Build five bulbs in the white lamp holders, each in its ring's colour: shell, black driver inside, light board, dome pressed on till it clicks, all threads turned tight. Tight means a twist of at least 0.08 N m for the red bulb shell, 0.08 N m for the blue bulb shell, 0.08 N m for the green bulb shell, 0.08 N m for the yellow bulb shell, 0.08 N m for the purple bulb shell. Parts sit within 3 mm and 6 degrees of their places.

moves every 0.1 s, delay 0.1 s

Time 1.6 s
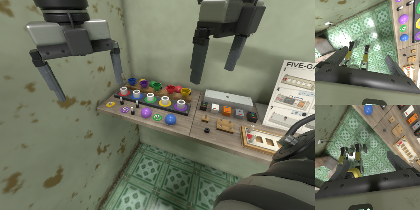C537 R532530319500600500583500555110e598489293 L464536314500600500583500556110e420497259 E466538

hold
R500497500 L500497500
R500490500e500491500 L500490500e500491500
R500482500e500482500 L500482500e500482500
R500477500e500478500 L500477500e500478500
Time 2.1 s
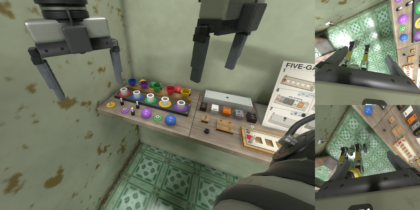C537 R532529319500600500583500555110e598490293 L464535314500600500583500556110e421498259 E466538

R500477500e500478499 L500477500e501478500
R500479500e500479500 L500479500e500479500
R500485500e501482501 L500485500e498482500
hold
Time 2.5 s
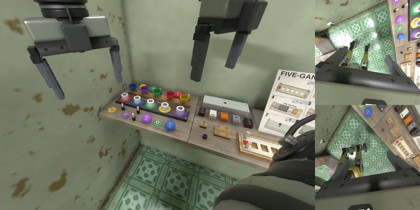C537 R532529319500600500583500555110e597489293 L464535314500600500583500556110e421498259 E466538

hold
hold
hold
hold
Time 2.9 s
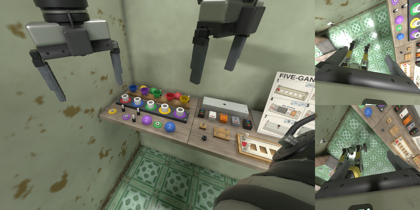C537 R532530319500600500583500555110e598489293 L464536314500600500583500556110e420497259 E466538

B500500499
B500500494
B500500484
B500500473
R501500500 L501500500 B500500463
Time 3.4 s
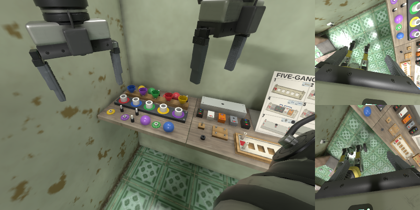C537 R532530319500600500583500555110e598489293 L464536314500600500583500556110e421497259 E466538

B500500454
R501500500 L501500500 B500500446
B500500438
B500500432
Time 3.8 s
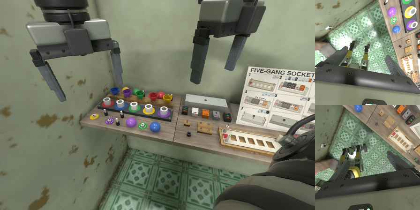C537 R532530319500600500583500555110e598489293 L465536314500600500583500556110e421497259 E466538

R501500499 B500500427
B500500424
B500500422
B500500421
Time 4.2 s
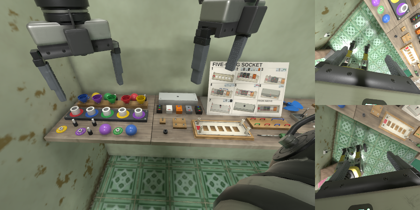C537 R533530319500600500583500555110e598489293 L465536314500600500583500556110e421497260 E466538

B500500422
B500500425
B500500429
L500500500 B500500434
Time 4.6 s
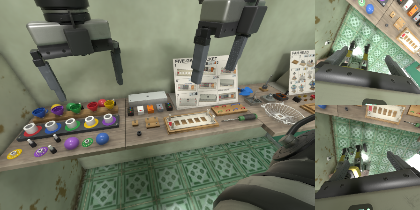C537 R533530319500600500583500555110e598489293 L465536314500600500583500556110e421497259 E466538

B500500441
B500500448
R499500500 B500500457
B500500467
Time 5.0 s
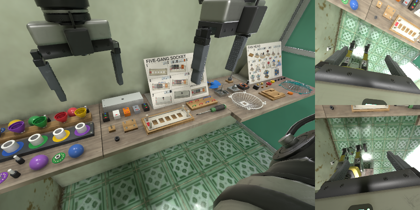C537 R532530319500600500583500555110e598489293 L465536314500600500583500556110e421497260 E466538

L499500500 B500500477
B500500487
R499500501 L499500500 B502500495
B511500497
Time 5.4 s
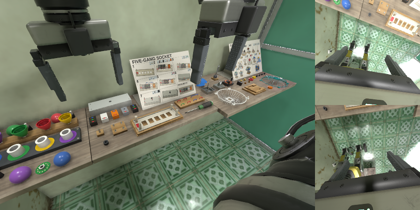C537 R532530319500600500583500555110e598489293 L465536314500600500583500556110e421497260 E466538

B524500494
B537500489
B547499486
B555499484
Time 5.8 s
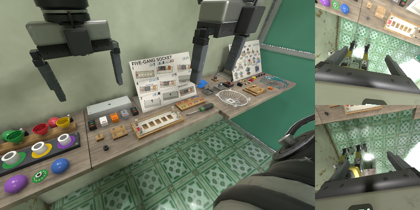C537 R532530320500600500583500555110e598489293 L464536314500600500583500556110e420497260 E466538

B560499482
B563499481
B562499481
B558499483
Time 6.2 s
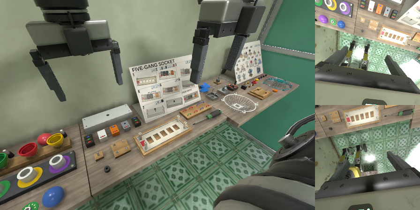C537 R532530319500600500583500555110e598489293 L464536314500600500583500556110e421497260 E466538

B551499485
B543499487
B532500490
B520500494
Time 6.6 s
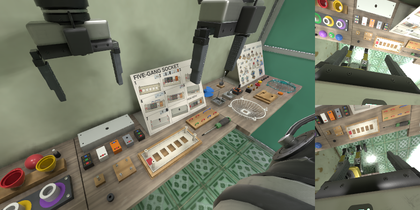C537 R532530319500600500583500555110e598489293 L465536314500600500583500556110e421497259 E466538

hold
hold
B500500500
E508501
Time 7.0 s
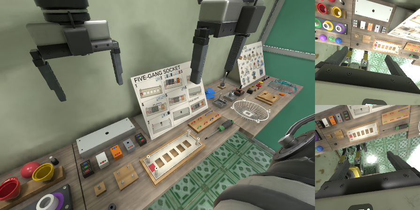C537 R532530319500600500583500555110e598489293 L465536314500600500583500556110e421497260 E466538

E530504
E562507
E595511
E623515
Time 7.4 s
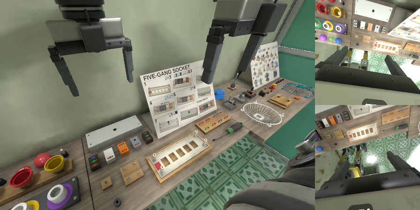C538 R542529316500600500589500546110e604489282 L474536318500600500589500546110e424497268 E472538

E640517
E647518
E641517
E623515
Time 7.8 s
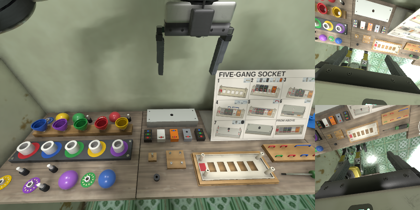C542 R581528281500600500600500491110e616487219 L525535319500600500600500492110e456496304 E505542

E594511
E559507
hold
hold
